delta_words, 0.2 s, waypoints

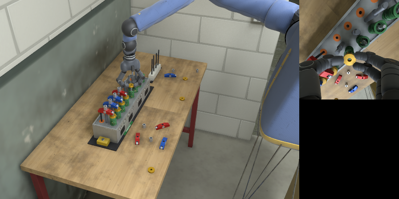R -102 993 1471, 0 100 -1, 92 0 39, 23, tips 0 -24 158, 15 22 160, -15 20 160. Base. Camera 1162, 0 60 80, 100 0 0

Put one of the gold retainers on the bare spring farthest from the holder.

R down 8 cw 1 close 14t500506498i500494498m500495498 B500500500
